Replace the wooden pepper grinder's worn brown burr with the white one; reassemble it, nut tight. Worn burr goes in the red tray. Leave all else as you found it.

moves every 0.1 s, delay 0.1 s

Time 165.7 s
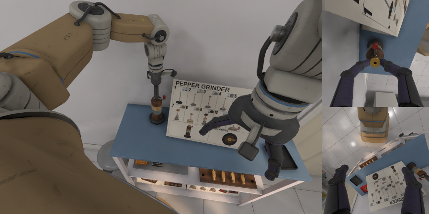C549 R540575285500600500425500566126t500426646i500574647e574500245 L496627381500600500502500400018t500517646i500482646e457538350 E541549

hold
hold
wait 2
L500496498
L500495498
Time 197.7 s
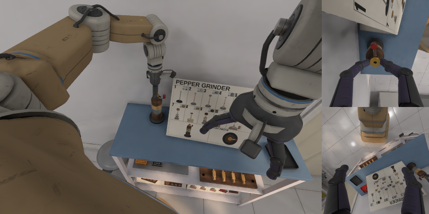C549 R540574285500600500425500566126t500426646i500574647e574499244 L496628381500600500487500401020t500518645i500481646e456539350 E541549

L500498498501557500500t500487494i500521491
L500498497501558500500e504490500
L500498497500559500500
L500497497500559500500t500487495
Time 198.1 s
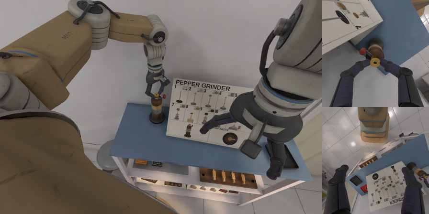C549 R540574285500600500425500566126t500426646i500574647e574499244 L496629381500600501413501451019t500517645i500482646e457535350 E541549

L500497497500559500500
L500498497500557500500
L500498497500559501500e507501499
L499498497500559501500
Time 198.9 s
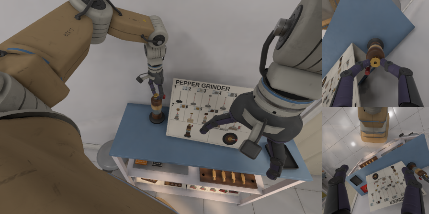C549 R540574285500600500425500566126t500426646i500574647e574499244 L496629381500600500462500593019t500518645i500482646e458533350 E541549

L499498498501558500500
L498498498501557500500e501504500
L498498498501559500500
L498498498500558500500e502504500
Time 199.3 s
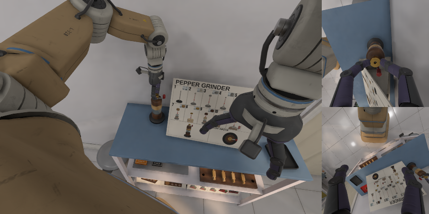C549 R540574285500600500425500566126t500426646i500574647e574499244 L496629381501600500545500590019t500518645i500482646e458533350 E541549

L499498498500555501500
L499498498500534501500
L499498498501514500500
hold
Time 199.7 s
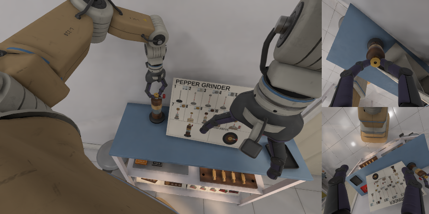C549 R540573285500600500425500566126t500426646i500574647e573499244 L496628381500600500589500546019t500518645i500482646e458532350 E541549

hold
L499498499500497500500t500489496i500515494
L499498499500494500500t500496499i500505499
L499498498500487501500t500501500i500499500
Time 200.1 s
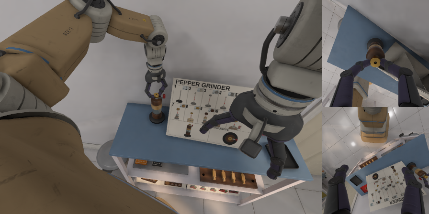C549 R540573285500600500425500566126t500426646i500574647e573499244 L496628381501600500588499548020t500518646i500482646e458532350 E541549

L499497498500478501500t500503500i500497500
L499495498500463500500t500503500i500497500
L499493499500450500500
L499495498500443500500i500499500
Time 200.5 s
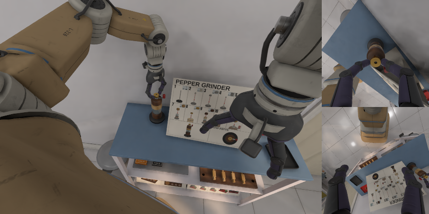C549 R540573285500600500425500566126t500426646i500574647e573499244 L496627381500600500569500572026t500522646i500480646e457533350 E541549

L500497498500442500500t500501500i500499500
L500498497500443500500t500501500i500498500e502506500
L501498497500442500500e504502500
L501498498500443500500t500501500
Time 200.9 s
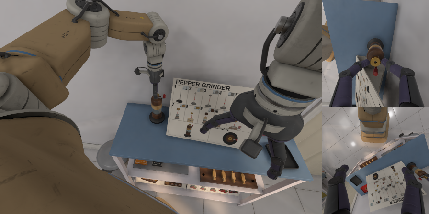C549 R540573285500600500425500566126t500426646i500574647e574499244 L496627381500600500483500599029t500523646i500478646e456536350 E541549

L500498498500442500500e504500499
L499498498500443500500
L500498498500442500500e505498500
L499499498500442500500
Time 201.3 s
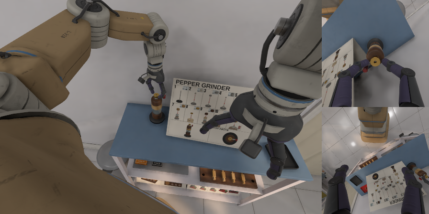C549 R540573285500600500425500566126t500426646i500574647e574499244 L496627381500600500416500554030t500524646i500477646e456536350 E541549

L500498498500442500500e504502500
L499501498500443500500e504503500
L500503498500446500500
L500503498500465500500
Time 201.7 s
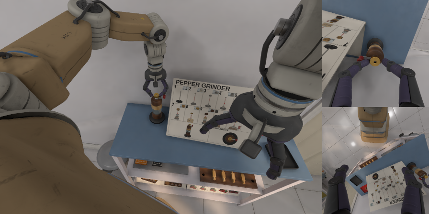C549 R540574285500600500425500566126t500426646i500574647e574499244 L496628381500600500403500474030t500524646i500477646e457538350 E541549

hold
L500498498
hold
Lt500495500i500504501
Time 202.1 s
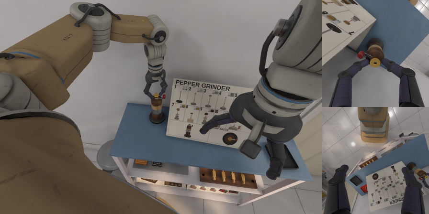C549 R540574285500600500425500566126t500426646i500574647e574499244 L496629381500600500411500454030t500524646i500477646e457539350 E541549

L499498498500501500500
L499498498500503500500t500495500
L500498498500505500500t500495500i500506500
L500498498500505500500t500495500i500501499
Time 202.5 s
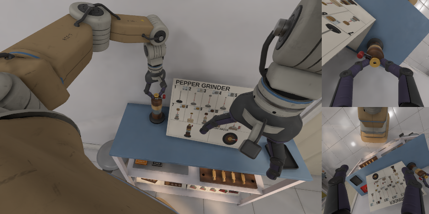C549 R540574285500600500425500566126t500426646i500574647e574499244 L495629381500600500410500456023t500519646i500479647e457539350 E541549

L500498498501506500500t500496498i500508497e503497500
L500498498501508500500t500486493i500523490
L500498498500512500500t500477488i500536481
L500497498500515500500t500474486i500539477
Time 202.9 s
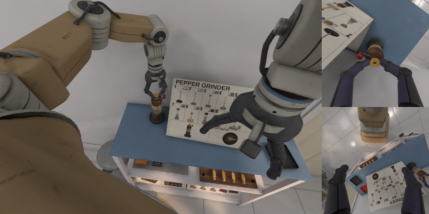C549 R540573285500600500425500566126t500426646i500574647e574499244 L496628381500600500406500466019t500517645i500482646e457537350 E541549

L500497498500511500500i500538478
Lt500474486
hold
Lt500474487
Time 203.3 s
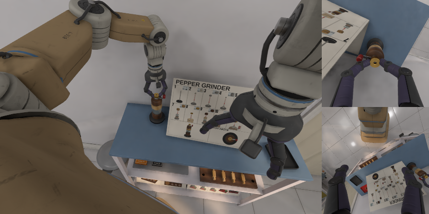C549 R540573285500600500425500566126t500426646i500574647e574499244 L496628381500600500402500478017t500516645i500482646e457537350 E541549

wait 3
L499496498
hold
hold
L500496497500503500500
L500498497500516500500
L500499498500531500500
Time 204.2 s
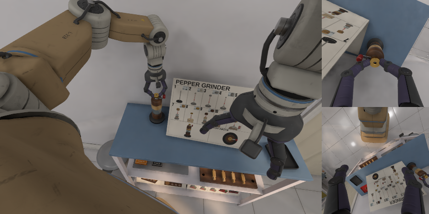C549 R540573285500600500425500566126t500426646i500574647e574499244 L496628381500600500402500482017t500516645i500482646e457536350 E541549

L500500498500538500500
L500501497500537500500
L499502497500533500500
L499502497501529500500
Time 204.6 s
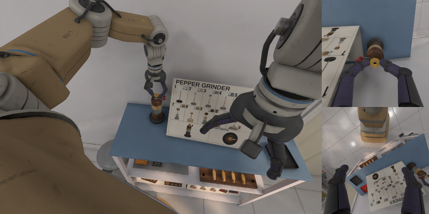C549 R540573285500600500425500566126t500426646i500574647e574499244 L496629382501600500406501534017t500516645i500483646e457535350 E541549

L499502497501525501500
L499501497500522501500
L499501497500520501500
L499502497500519501500
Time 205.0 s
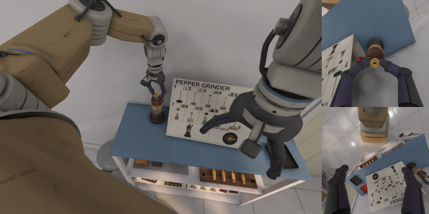C549 R540573285500600500425500566126t500426646i500574647e574499244 L496629382501600500423501564017t500516645i500483646e458534350 E541549

L499502497500520501500
L499501497500519501500
L499501497501519501500
L498502497501520500500
